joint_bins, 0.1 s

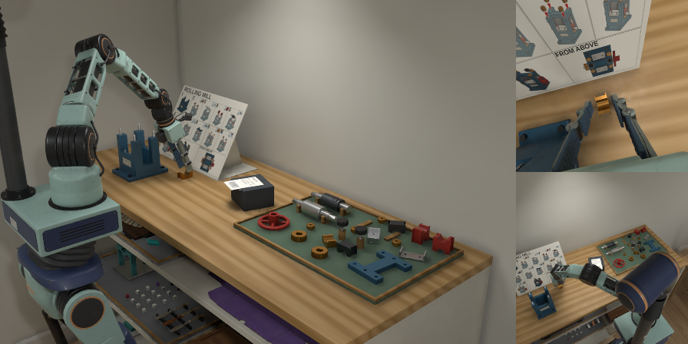R joints -53 54 -23 82 11 31 32, 584 359 55, 34 0 -94, 1 -100 0, 44. Torso joints 422. Base. Camera -527 -1440 830, 59 72 -36, 77 -63 -1

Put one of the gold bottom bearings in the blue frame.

129 131 129 128 128 125 127 81 128 128 128 128
